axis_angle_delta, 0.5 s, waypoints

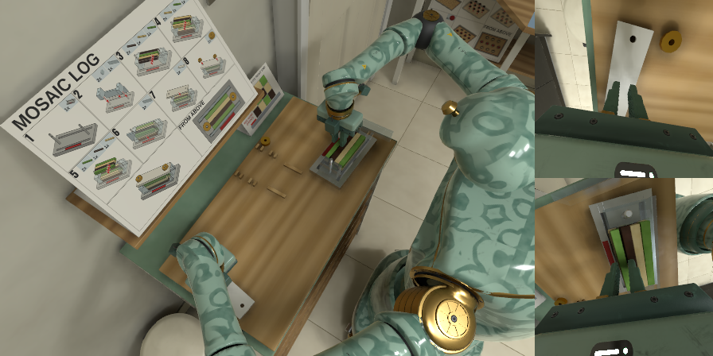R 458 -132 95, -9 0 -100, -99 10 9, 16. L 521 362 65, 0 0 -100, -15 -99 0, 16. Base. Camera 248 451 972, 32 -38 -87, -84 -54 -7

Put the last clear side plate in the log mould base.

right position: -0.2 -1.4 2.8; rotation: -0.07 -0.06 -1.00 11.8; gripper: 1.6
left position: 0.0 0.0 0.0
base: 0.0 0.0 0.0
